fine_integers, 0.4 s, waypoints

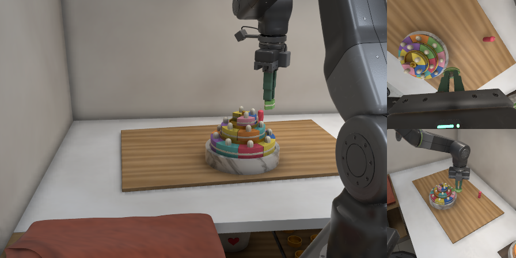R 451 -399 157, 0 0 -100, 13 -99 0, 10. Base. Camera -47 599 462, 56 -76 -34, -80 -59 0
45072,-39929,15715,31333,2011,21,986,0,0,0

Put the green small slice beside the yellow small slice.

47480,-30307,19308,29782,10072,-15,0,27,24,1
